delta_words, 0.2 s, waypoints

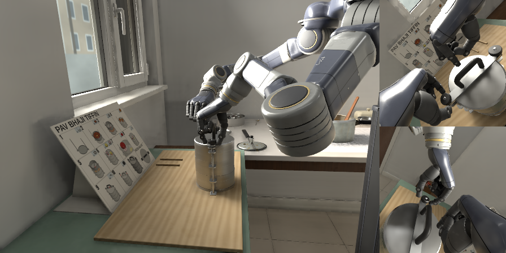R 31 228 842, -14 94 -30, -40 -33 -86, 0, tips 21 44 81, 17 48 124, 6 43 74, -10 40 66, -22 39 60. L 55 240 753, -1 100 0, 93 1 -37, 16, tips 15 -25 124, 15 -69 125, 6 -44 69, -10 -41 62, -21 -40 56. Base. Camera 429, -1 25 97, 100 5 0

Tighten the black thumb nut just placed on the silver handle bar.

Ri500500500m500500500r500500500l500500500 L right 0 close 16t501485497i502515497m500500501r500500500l500500501
